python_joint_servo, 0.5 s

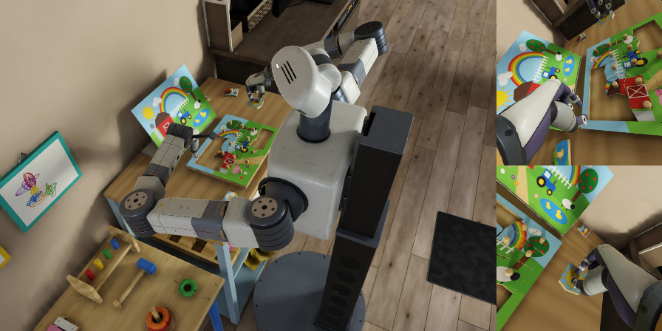R joints 59 101 -80 115 67 -31 28, 437 -487 79, 4 0 -100, 100 1 4, 1, tips 15 35 124, 16 57 125, 6 44 66, -9 41 58, -21 39 53. L joints 77 12 -92 89 67 -48 17, 519 -138 71, 2 -4 -100, -42 91 -4, 9, tips 15 -30 124, 15 -64 126, 7 -43 72, -10 -40 63, -21 -39 57. Torso joints 583. Base. Camera -130 685 1108, 31 -59 -74, -91 -42 -5
right.servo_j([1.024, 1.758, -1.405, 2.008, 1.169, -0.549, 0.489])
right.gripper.move(0.001)
right.move_thumb(0.015, 0.035, 0.124)
right.move_index(0.016, 0.057, 0.125)
right.move_middle(0.006, 0.044, 0.066)
right.move_ring(-0.009, 0.041, 0.058)
right.move_little(-0.021, 0.039, 0.053)
left.servo_j([1.351, 0.214, -1.598, 1.562, 1.161, -0.831, 0.303])
left.gripper.move(0.009)
left.move_thumb(0.015, -0.030, 0.124)
left.move_index(0.015, -0.064, 0.126)
left.move_middle(0.007, -0.043, 0.072)
left.move_ring(-0.010, -0.040, 0.063)
left.move_little(-0.021, -0.039, 0.057)
torso.move(0.583)
base.move(0.000, 0.000, 0.000)

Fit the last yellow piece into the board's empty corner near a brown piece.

right.servo_j([1.040, 1.458, -1.339, 2.231, 0.761, -0.935, 1.017])
right.gripper.move(0.000)
right.move_thumb(0.016, 0.045, 0.121)
right.move_index(0.017, 0.048, 0.121)
right.move_middle(0.006, 0.044, 0.063)
right.move_ring(-0.010, 0.041, 0.057)
right.move_little(-0.021, 0.040, 0.052)
left.servo_j([1.329, 0.344, -1.535, 1.378, 1.371, -0.795, -0.028])
left.move_thumb(0.015, -0.031, 0.125)
left.move_middle(0.007, -0.043, 0.073)
left.move_ring(-0.010, -0.040, 0.066)
left.move_little(-0.021, -0.039, 0.059)
